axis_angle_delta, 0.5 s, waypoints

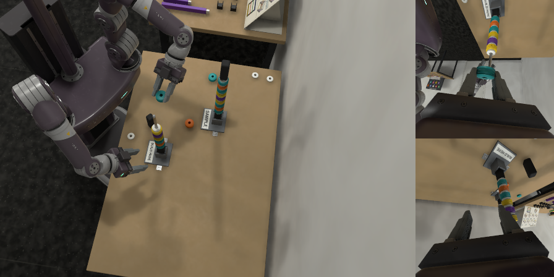R 415 -109 273, 26 65 -71, -93 37 -1, 60. L 353 94 402, 10 -69 -72, 99 14 0, 36. Base. Camera 845 -329 1568, -21 32 -93, 78 63 4

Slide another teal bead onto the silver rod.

right position: 0.0 0.0 0.0
left position: 3.0 -7.2 2.4; rotation: -0.81 0.11 0.58 0.9; gripper: 2.8
base: 0.0 0.0 0.0
